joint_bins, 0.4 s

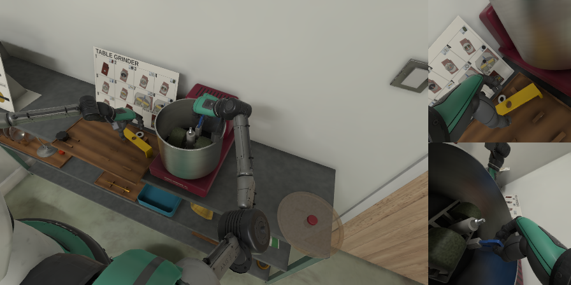R joints 55 24 -37 72 79 -64 -72, 630 -71 232, 43 17 -89, 4 98 20, 4, tips 15 36 124, 23 54 125, 6 55 125, -10 43 56, -22 42 51. L joints 60 55 -74 99 51 -49 34, 541 197 116, 1 -1 -100, -95 31 -1, 66, tips 15 -6 125, 24 -87 125, 6 -87 125, -10 -40 66, -22 -40 59. Torso joints 337. Base. Camera 68 -275 833, 60 16 -78, 34 -94 8

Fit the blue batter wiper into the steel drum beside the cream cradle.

142 121 109 126 103 119 144 0 128 128 128 128 128 128 128 128 128 128 128 128 128 128 128 128 128 128 128 128 128 128 175 128 128 128 128 128 128 128 128 128 128 128 128 128 128 128 128 128 128 128
